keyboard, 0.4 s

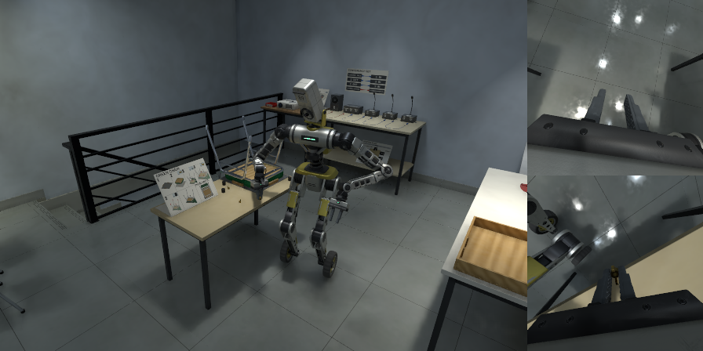R -23 993 1914, 0 100 0, -86 0 -51, 14. L 424 1000 1630, -32 85 -42, -80 0 60, 34. Base. Camera 1720, 0 40 92, 100 0 0

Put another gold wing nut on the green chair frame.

R> x14 L> a1 B 0 0 -13.2
